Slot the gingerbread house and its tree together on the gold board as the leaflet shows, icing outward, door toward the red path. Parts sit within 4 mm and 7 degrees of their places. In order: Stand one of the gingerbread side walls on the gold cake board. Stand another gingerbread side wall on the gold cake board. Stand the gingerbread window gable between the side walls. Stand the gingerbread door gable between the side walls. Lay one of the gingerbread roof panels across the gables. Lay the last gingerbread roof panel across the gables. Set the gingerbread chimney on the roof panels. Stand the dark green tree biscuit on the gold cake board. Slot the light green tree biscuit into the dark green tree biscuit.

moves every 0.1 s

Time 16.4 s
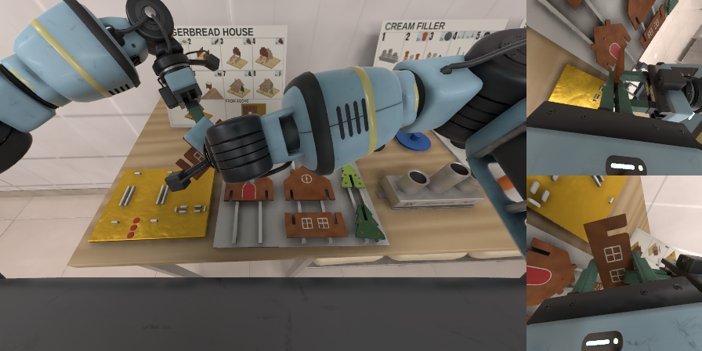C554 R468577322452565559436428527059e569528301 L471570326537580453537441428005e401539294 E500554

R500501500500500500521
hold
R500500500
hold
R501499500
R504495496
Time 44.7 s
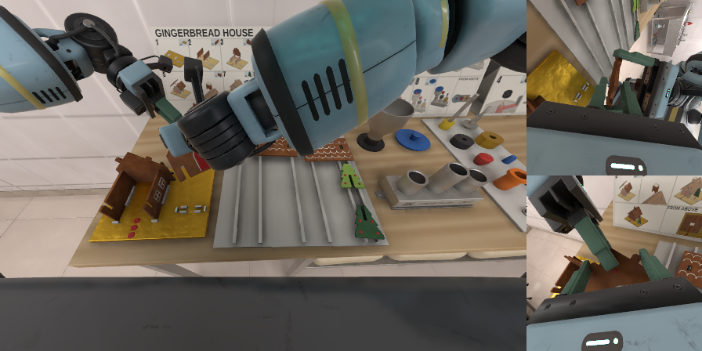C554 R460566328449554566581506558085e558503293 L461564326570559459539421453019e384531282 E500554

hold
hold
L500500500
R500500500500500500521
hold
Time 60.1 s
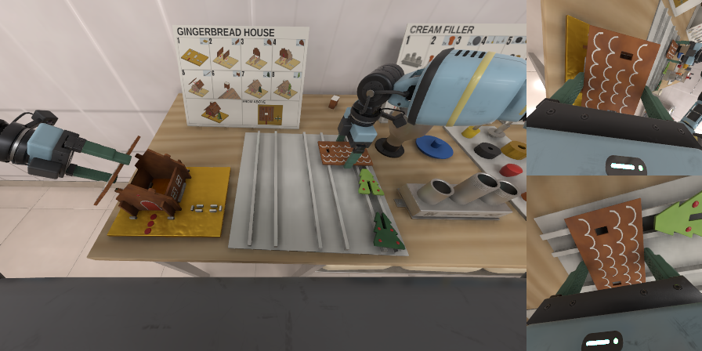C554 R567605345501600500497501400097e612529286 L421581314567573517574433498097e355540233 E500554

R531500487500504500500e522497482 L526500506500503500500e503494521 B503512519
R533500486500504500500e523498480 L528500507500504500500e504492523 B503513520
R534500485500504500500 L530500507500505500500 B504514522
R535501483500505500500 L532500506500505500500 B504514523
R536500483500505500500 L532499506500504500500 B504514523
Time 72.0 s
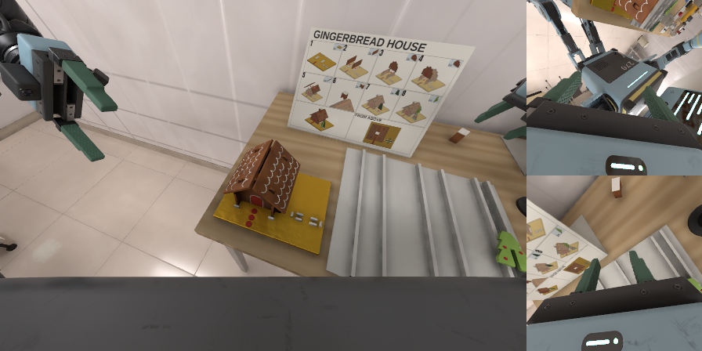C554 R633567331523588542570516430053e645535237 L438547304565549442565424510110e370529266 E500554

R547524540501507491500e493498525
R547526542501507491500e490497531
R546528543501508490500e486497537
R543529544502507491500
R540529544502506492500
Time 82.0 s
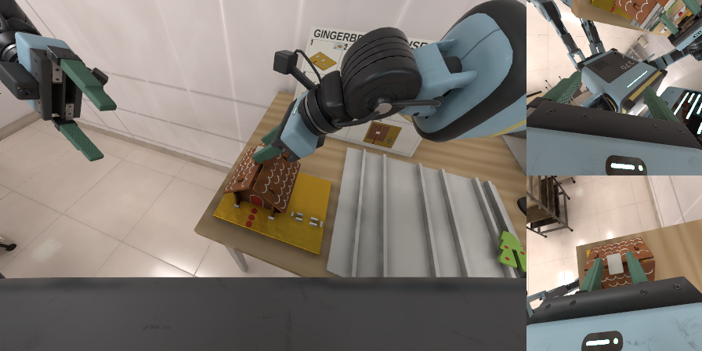C554 R500566314440577522534499594041e609525287 L438547304565548442565424510110e370528266 E500554

R520491492501493498500
R532504488501489497500
R541510484501486497500
R546513481501484496500
R547513479502483496500e535512467
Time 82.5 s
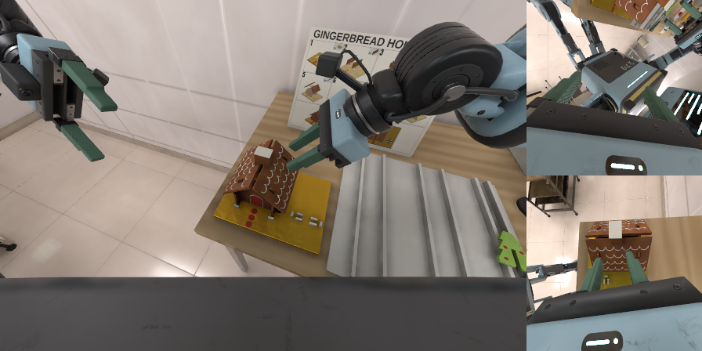C554 R518567307440579512514496599041e623529276 L438547304565548442565424510110e370529266 E500554

R548513477502483495500
R548513475501483495500
R548513474501483495506
R548514473501483495500
R548514472501483495513
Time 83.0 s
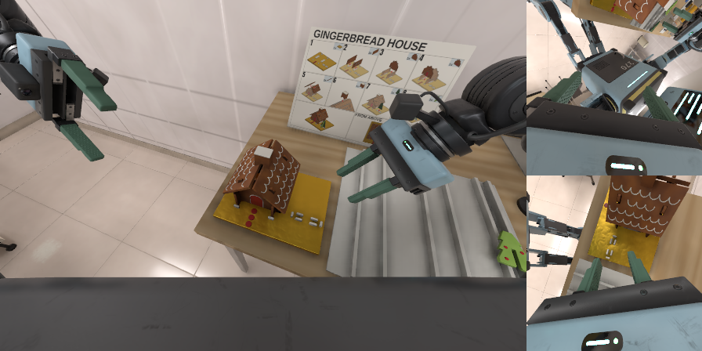C554 R543574293445584496482493598047e639536255 L438547304565548442565424510110e370529266 E500554

R548514471501483495500
R549514470501484495507
R549513468501484495500
R550513466501483495507
R550514465502483495500
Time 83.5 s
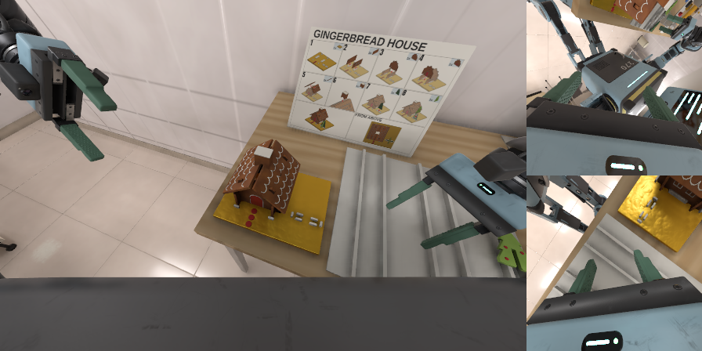C554 R569581276455588483453493588068e647540230 L438547304565548442565424510110e370529266 E500554

R550514464501483495507
R550513463501483494500e500505449
R550513462501483494507e497507448
R550514461501483495500e492506447
R550514459501484495507e488505444
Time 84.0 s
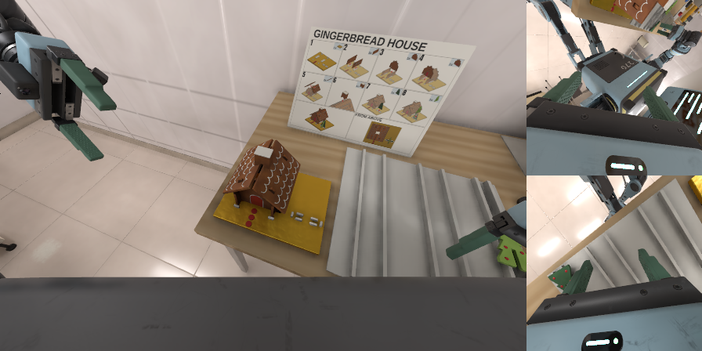C554 R595588256469591474428494569082e645543201 L438547304565549442565424510110e370529266 E500554

R550514457501484494500e483495444 Le499504500
R547512460501484495500e481479449
R543511463501486495500e479473458
R533508472501489496500e483475471
R521505482500493497500e489482483
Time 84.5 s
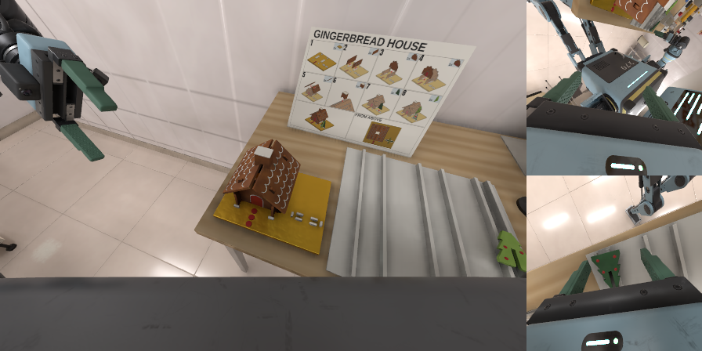C554 R617594236482594470412498548089e635534177 L438547304565549442565424510110e370530267 E500554

R511502492500497498500e494490492
hold
hold
hold
hold
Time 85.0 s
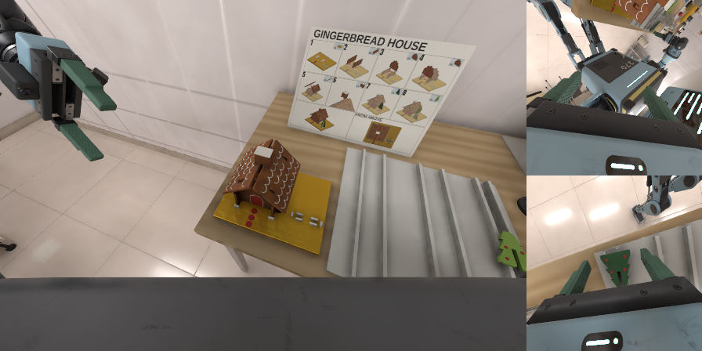C554 R620594234484594470411500546089e634531174 L438547304565549442565424510110e370529266 E500554

R500510498
R500519496500499500500
R500523497
R500522499
R500517499
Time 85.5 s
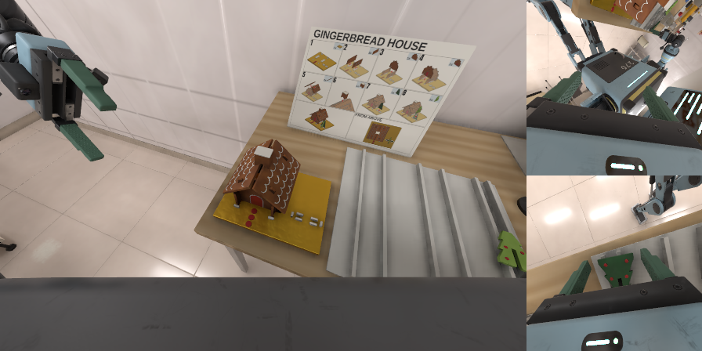C554 R620603233484594470411499545089e634531175 L438547304565549442565424510110e370529266 E500554

R500510499
R500505500
hold
hold
R500500500500500499487
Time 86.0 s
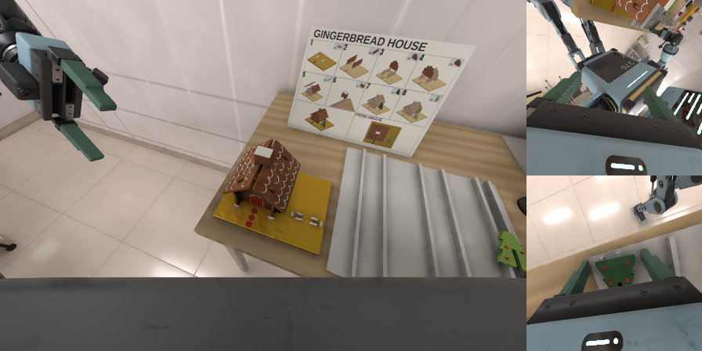C554 R620606233484594470411500545089e635531176 L438547304565549442565424510110e370529266 E500554

hold
R500500500500500500500
hold
hold
R500500500500500500460
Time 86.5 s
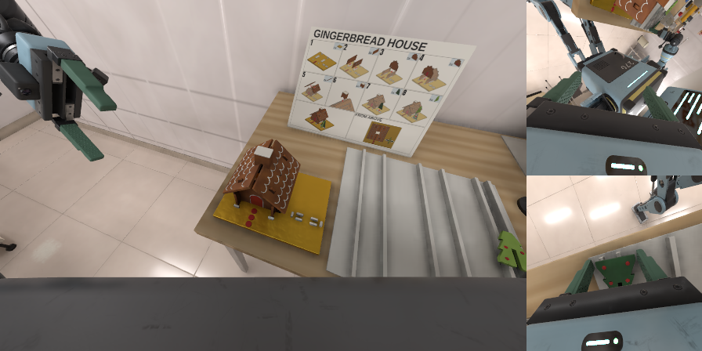C554 R620606233485594470411500545076e635531176 L438547304565549442565424510110e370529266 E500554

R500500500500500500460
R500500500500500500460
R500500500500500500490
R500500500500500500490
R500500500500500500490
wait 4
R500494500e499503498 L507500501
R499488500 L516499502500500500492
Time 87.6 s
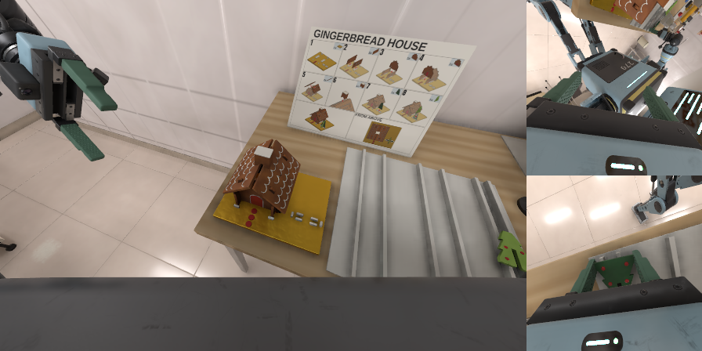C554 R620605233485594470411500545063e635532176 L439547304565548442565424510110e370529267 E500554

R496479503500499501500 L530498504
R492472507501496503500 L543498507500500500476
R482473516502492505500 L552497508e523491524
R472476524503489508500 L556497508500499500481e527491527
R464478530503485510500 L557496509e530492527
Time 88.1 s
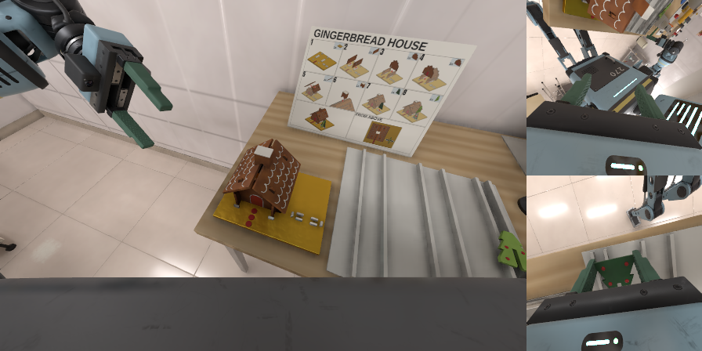C554 R613592239482594471407493535063e637533180 L462545307565549442565425510071e380526278 E500554

R459477534504483511500 L558497509500499499481e533493527
R457478536505483512500 L558497509e536493526
R457478536505483512500 L558497509500500500481
R457477536505482512500 L558496509
R457477536505482512500 L558496509
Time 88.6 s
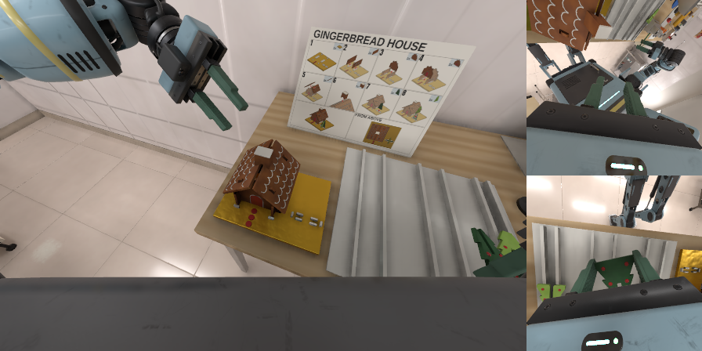C554 R591580258472592471404472503063e647538209 L493544312565548441565425510036e401523292 E500554

R457477536505483512500 L558496509500499499500
R457477535505483512500 L558497508e548496515
R457478534504483512500 L558499506e550495512
R458478534504483512500 L556501503
R458477535505483512500e480498559 L547504498
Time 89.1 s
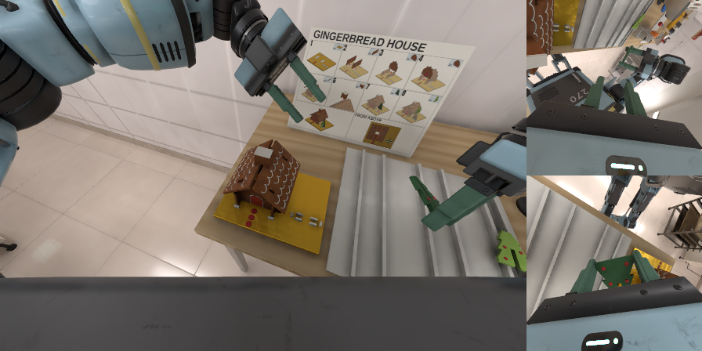C554 R568568277463587468417453470063e643540244 L524543315565548441565424510036e427522300 E500554

R458477534505483512500e476495555 L536507495
R460478532505484511500 L520505495
R465481528505486510500 L508503497
R474487521503489507500 L502504498
R484491513502493504500
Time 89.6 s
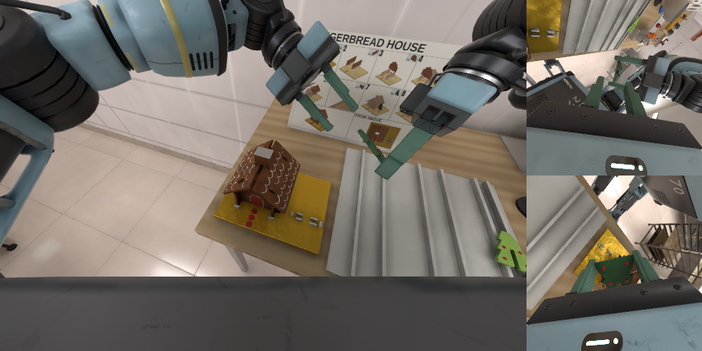C554 R549558293457582463438443446063e630539269 L535546313566548442564424510036e435523301 E500554

R493496506
R498499501501500501500
hold
hold
L505501497501499500500
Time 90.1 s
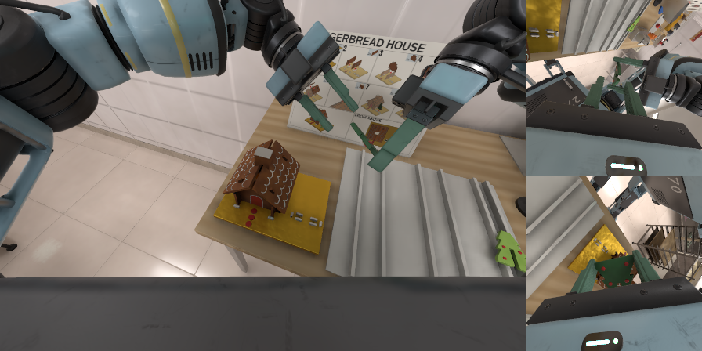C554 R547557295456582463441442444063e629539271 L534546313566548442564424510036e435523301 E500554

L510502492502498500494
L515506487502498500500
L517508485501498500496
L515508488
L509505494
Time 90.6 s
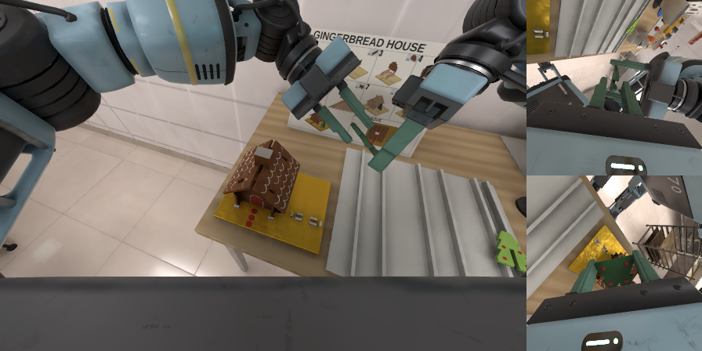C554 R547557295456582463441442444063e629539271 L542549307567549445564424511026e437523301 E500554

L504503497
L501501499500500499474
hold
L499500500500500500500
hold
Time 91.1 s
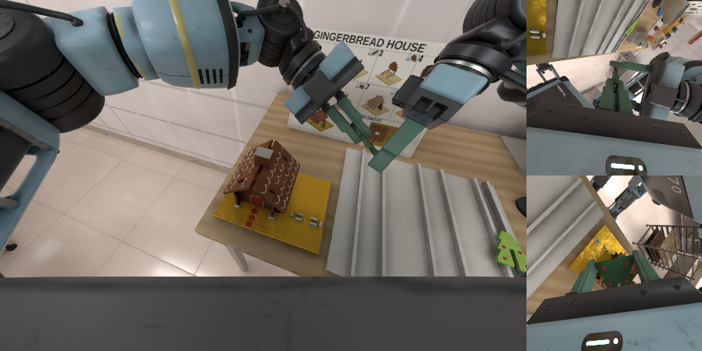C554 R547557295456582463441442444063e629539271 L543550306568549445564424511006e437523301 E500554

R501500500500500500521
hold
hold
hold
R500499501
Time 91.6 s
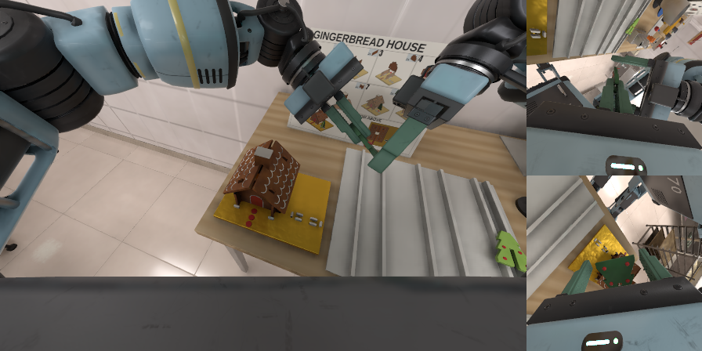C554 R547557295456582463441442444084e629539271 L542550306568549445564424511006e437523301 E500554

R503494503
R507487506
R512483507499503498500 L500500500501501500500
R516485506497507496500 L499502499502502500500
R519495500494516491500 L498506497507507498500
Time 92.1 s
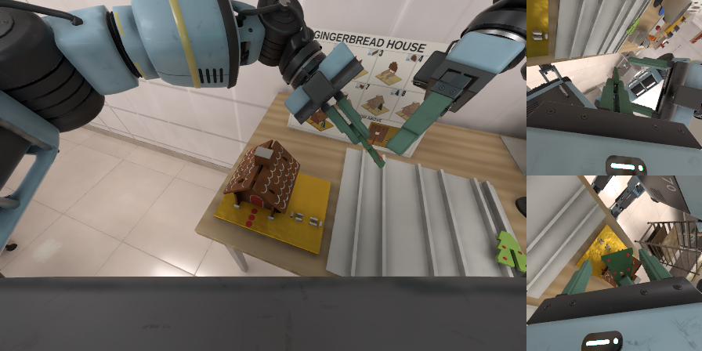C554 R552551297456582463436443448084e629537271 L542550306567550445564424509006e437523301 E500554

R522506495491524486500e514492481 L495512494512512497500
R525513491490531483500 L493518492518518496500
R527515489489535482500 L491521490522522496500
R528516488489538482500 L490523490524524496500
R528517489490539482500 L490524491525524495500
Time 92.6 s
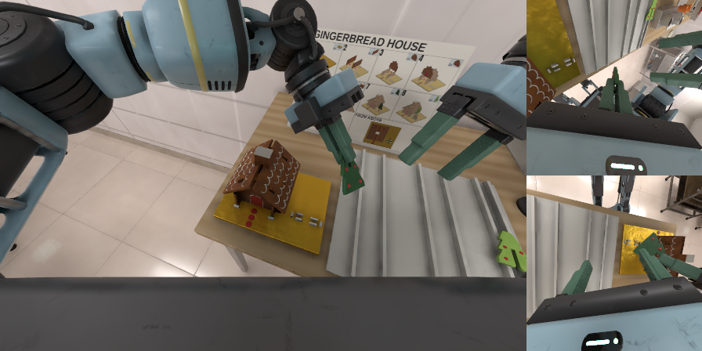C554 R567557292464589472407466512084e637534258 L538560301550567445551426456006e439524301 E500554

R528517489491539483500 L490524491525524495500e501495499
R528516489491539484500 L490524492524524495500e500492498
R529516488492540485500 L490524492524525495500e499495499
R529516489493540486500 L490523492525525495500
R528516489494541487500 L491522493525524495500
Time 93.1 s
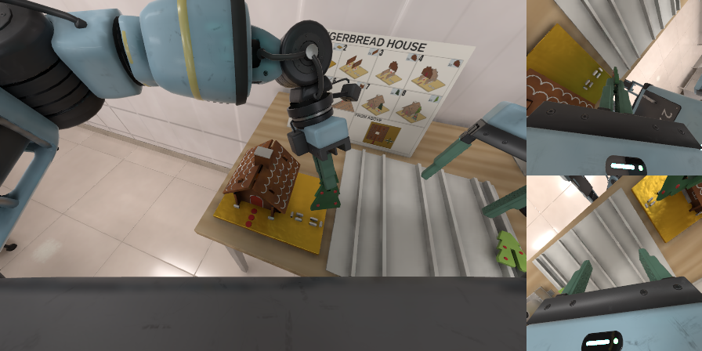C554 R582566286473595482435497576084e644536241 L533573297536585461513455412006e439522301 E500554

R528517489494541488503 L491523493524523495500
R528516489495542488500 L491522493524524495500
R528515489496542489500 L492521494524524495500
R528515489497542490500 L494518495520520496500
R529515489498542491500 L495514496516515497500
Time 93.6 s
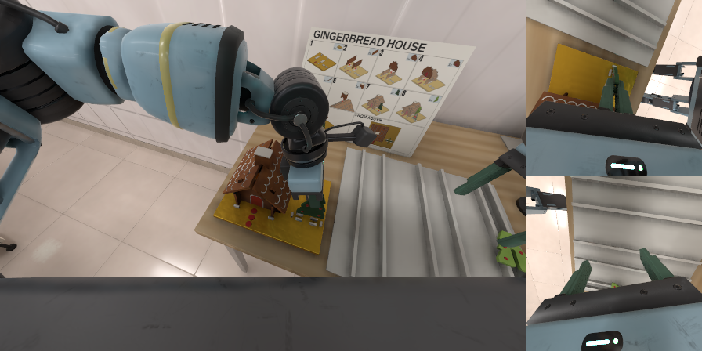C554 R597575280483598491509510599087e647539223 L529584294532594485472495404006e436519300 E500554

R529516488499542492500e500507465 L497509497510510498500e499492498
R528516489499542492500e499508466 L499504499505505499500e500496499
R528515489500543493500e497506466 L500501500e499499500
R529515489501543494503e496504464
R528516488502543495500e494503464
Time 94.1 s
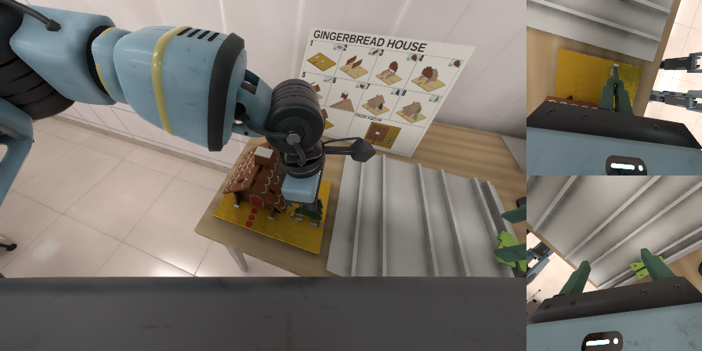C554 R612583273493600501578505562090e646542204 L528586293533594490466502406006e435518299 E500554

R528516489503543496500e493502465
R529515489504543497500e491503466
R529515489505543498500e489501468 L500500500
R528515489505542499500e489501470
R527513489506540499500e489503472
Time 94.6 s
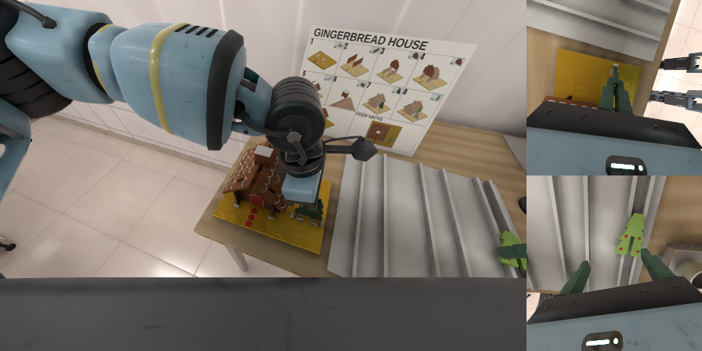C554 R628591267503599511599499488090e641543187 L528585293533594490466502406006e435518299 E500554

R522511491506533499500e490503478
R516509493505525500500e492502483
R509505496502514500500e496502493
R504501499501506500500
hold
